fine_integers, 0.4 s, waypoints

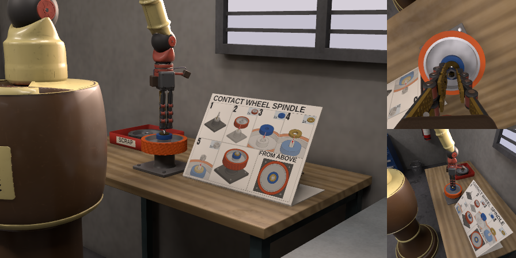R 499 -161 166, 0 0 -100, 74 67 0, 18. Base. Camera -1100 -894 512, 91 36 -21, 36 -93 0
49854,-16082,16571,-12794,-28687,31,1828,0,0,0

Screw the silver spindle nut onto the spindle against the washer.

49741,-15926,16045,-12795,-28679,31,870,5,-26,0
